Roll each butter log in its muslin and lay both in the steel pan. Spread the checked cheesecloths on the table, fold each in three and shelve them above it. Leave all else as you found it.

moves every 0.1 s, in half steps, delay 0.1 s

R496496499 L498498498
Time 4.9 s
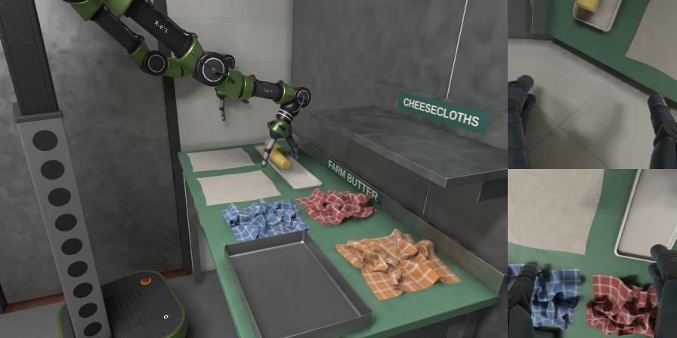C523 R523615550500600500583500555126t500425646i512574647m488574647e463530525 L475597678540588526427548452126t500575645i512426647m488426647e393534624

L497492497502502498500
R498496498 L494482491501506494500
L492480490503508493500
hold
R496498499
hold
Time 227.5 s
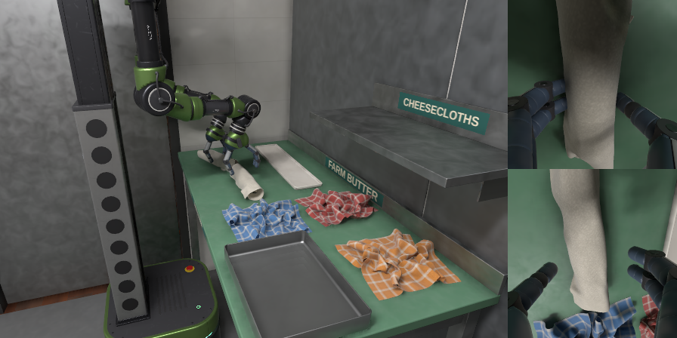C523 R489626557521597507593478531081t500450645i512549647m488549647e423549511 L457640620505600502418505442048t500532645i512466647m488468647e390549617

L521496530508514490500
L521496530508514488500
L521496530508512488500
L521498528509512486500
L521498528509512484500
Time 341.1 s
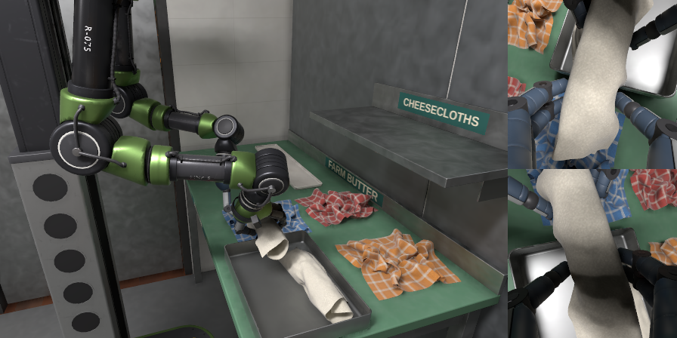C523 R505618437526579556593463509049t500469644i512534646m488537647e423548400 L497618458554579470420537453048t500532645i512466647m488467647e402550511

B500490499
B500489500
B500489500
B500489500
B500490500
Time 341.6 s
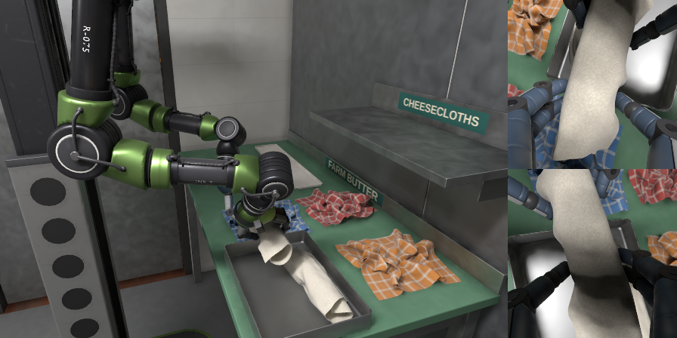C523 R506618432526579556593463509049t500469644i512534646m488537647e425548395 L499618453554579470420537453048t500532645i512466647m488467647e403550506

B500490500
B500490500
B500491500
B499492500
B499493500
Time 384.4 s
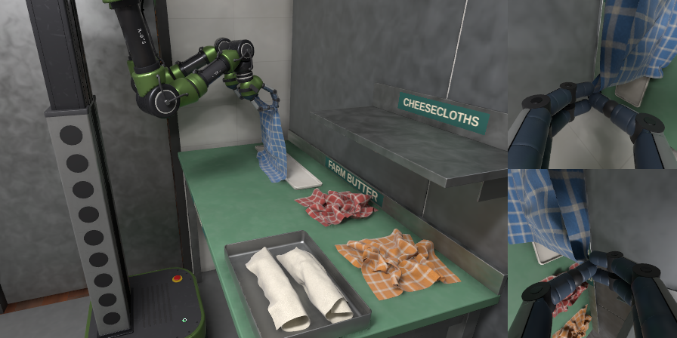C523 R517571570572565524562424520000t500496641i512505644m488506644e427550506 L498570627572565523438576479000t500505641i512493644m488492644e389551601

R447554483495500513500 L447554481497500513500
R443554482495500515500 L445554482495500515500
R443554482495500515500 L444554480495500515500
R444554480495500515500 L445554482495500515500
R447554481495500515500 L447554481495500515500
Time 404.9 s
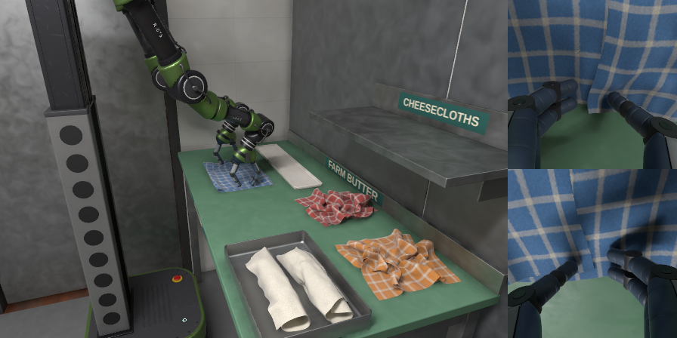C523 R490643558501600500595499531033t500474645i512525647m488525647e447542519 L468643618501600500405501469034t500526645i512475647m488475647e409546606

Rt500499500
R498502498
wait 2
R493502497t500498500 L493502495
R487502495 L486502493
R475502491t500498501 L475502491
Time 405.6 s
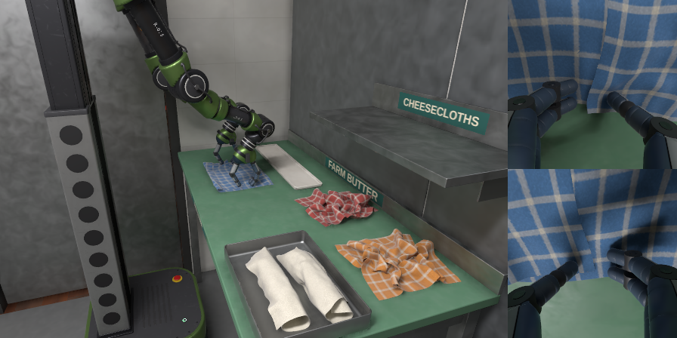C523 R489643558500600500595500531033t500475645i512525647m488525646e448541520 L468643617500600500405500469033t500525645i512475647m488475647e410546606

R467502489t500498501 L469502489
R462502486 L464502487t500502501
R462502486 L462502488
R462502486 L462502488t500503501
R462502486 L462502488
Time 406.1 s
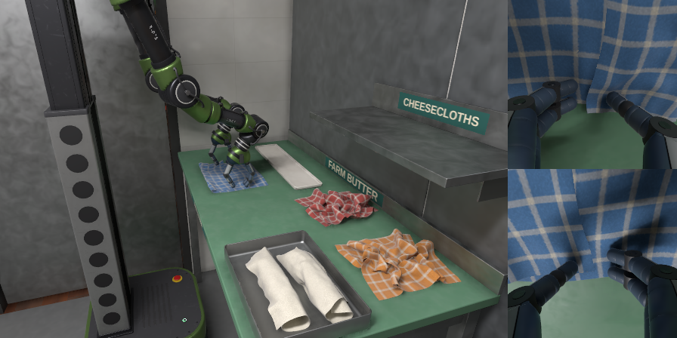C523 R483643556500600500595500531033t500474645i512525647m488525646e441545516 L462643615500600500405500469033t500525645i512475647m488475647e404548605

R462502486t500497501 L462502488
R462502486 L462502488t500503501
R462502488 L462502488
R464502487 L462502488t500504501
R469502489 L467504489
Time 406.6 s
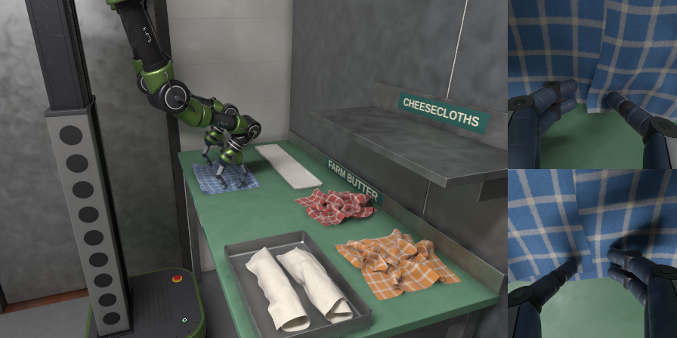C523 R476643554500600500595500531034t500474646i512525647m488525646e434548511 L455643613500600500405500469033t500526646i512475647m488475647e396550603

R475502491 L474504492
R482502494 Lt500503500
hold
hold
L496502499
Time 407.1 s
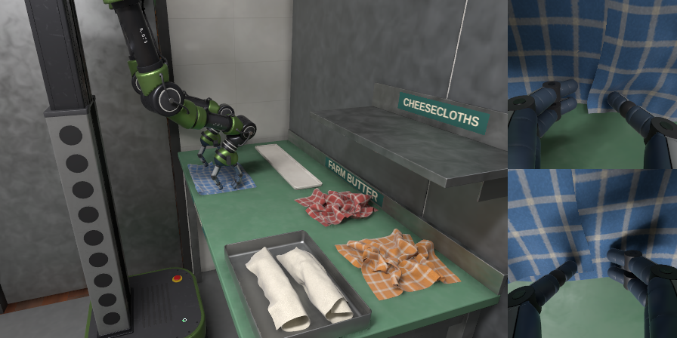C523 R472643553500600500595500531034t500474646i512525647m488525646e430549508 L451643612500600500405500469034t500526645i512475647m488475647e391551602

hold
hold
Lt500502501
R498494498502500498500t500502500i500498500m500499500 L498494498500500498500t500499500i500502500m500502500
R498482498503500493500t500506498i500496499m500496499 L498482498503500493500t500494499i500505499m500505499
R502468500504500489500t500511497i500492498m500492498 L502468502504500489500t500487496i500510497m500510497
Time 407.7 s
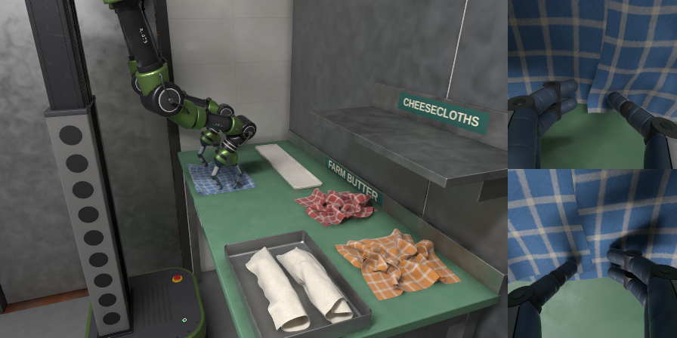C523 R472642553500600500595500531033t500474646i512524646m488525646e430549508 L451643612501600500405500469033t500526645i512476647m488476647e391551602

R509458502505500485500t500515495i500489497m500489497 L507458505505500485500t500482494i500514496m500514496
R524458505505500485500t500499501i500501501m500501501 L523458509505500485500t500501501i500499501m500499501
R541464509504500489500t500494503i500504502m500503502 L538466516
R556474514503500493500t500493503i500504502m500504502 L557474524503500493500t500509504i500494503m500494503
R568484520501500496500 L568482530501498496500
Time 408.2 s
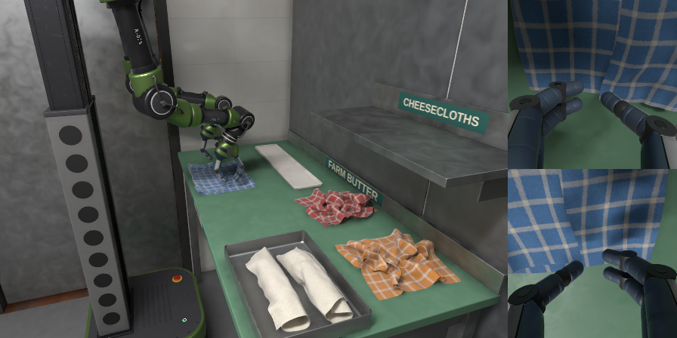C523 R477634554509600503595490531023t500480645i512520646m488520646e426550504 L456635614510599503405510470022t500520644i512481646m488481646e386551601

R572494521 L569494532
R568506520498500502500 L566504528498500502500
R556512514497500505500 L554514523499500506500
R543516511497500507500 L543516517499500506500
R528514508 L529516510499500504500
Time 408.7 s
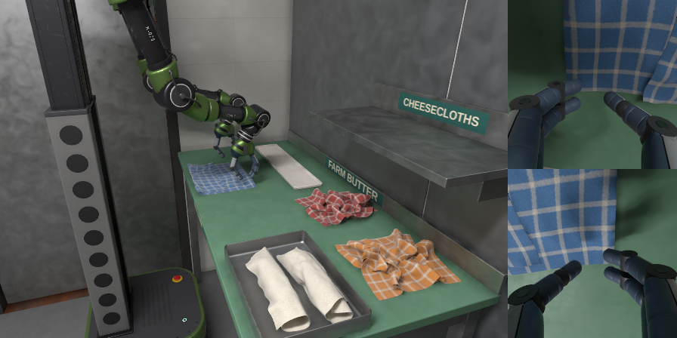C523 R491635558508600503595491531024t500479645i512521647m488521646e438546513 L470635620509600502405509469025t500522645i512480647m488480647e401549604

R515508503
L504502501
R500500498500500500500 L498498500500500500500
hold
hold
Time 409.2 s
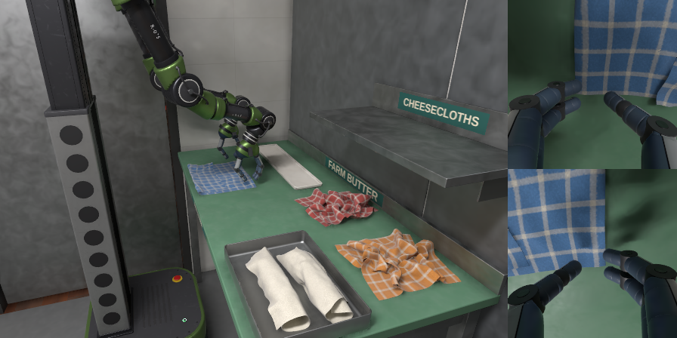C523 R494637559507600502595493531024t500479645i512521647m488521646e444544516 L472637621507600502405507469025t500522645i512480647m488480647e407547606

R500502500 L500504498500500502500
R500508500498500502500 L502510498
R500516498499500504500 L505516497499500504500
R499522496497500507500t500501500i500499500 L506520499497500507500t500499500
R499524496497500507500t500500501m500499500 L506524499497500507500
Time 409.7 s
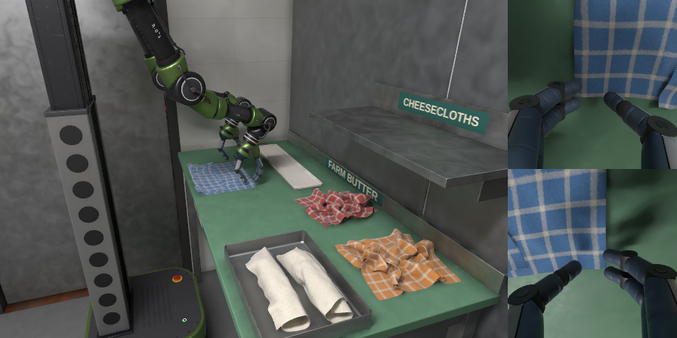C523 R494639559505600501595495531024t500479645i512521647m488521646e445543518 L473639621505600502405506469025t500522645i512480647m488480647e409546607

R500522498497500507500t500500501 L506524499497500507500
R500518498499500506500t500499500 L503520497497500507500
R498514498499500504500 L503512497
R497508497t500500499 L502506498
hold
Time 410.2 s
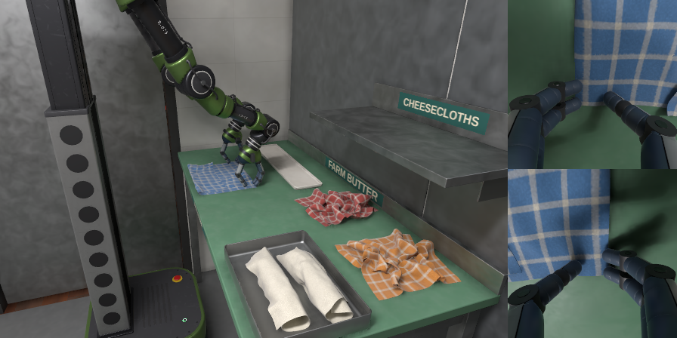C523 R495643559501600500595500531024t500479645i512520647m488520646e452539522 L475643621501600500405500469023t500521645i512480647m488480647e418543609

L498504498
Ri500501500
Rt500500501 Li500499500m500499500
Rm500501500
Rt500502500i500498500m500498500 Lt500498499i500502499m500502499
R495504497t500509497i500492498m500492498 L495504497t500493498i500506499m500506499
R495504497500500500500t500516494i500486496m500486496 L493504497t500487495i500511497m500511497
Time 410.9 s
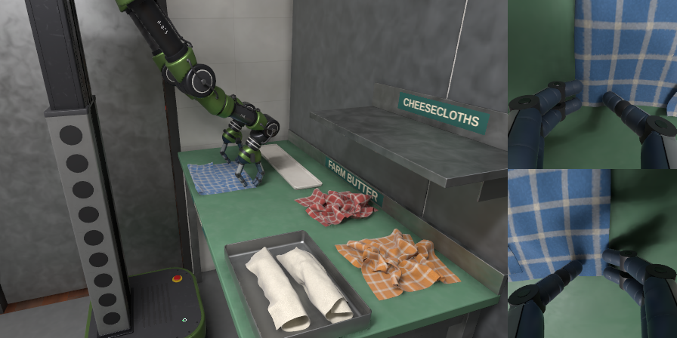C523 R495643558500600500595500531022t500480645i512519646m488519646e453538523 L474643621500600500405500469021t500520645i512481646m488481646e419542609

R493502497t500519491i500484494m500484494 Lt500482492i500515495m500515495
R491500498t500514494i500488496m500488496 L491502498t500484493i500513495m500513495
R491498496i500492498m500492498 L491498498t500489496i500510497m500510497
R491498496t500507498i500493498m500493498 L491498496
R493498495t500508497i500492497m500492497 Lt500493498i500508498m500507498
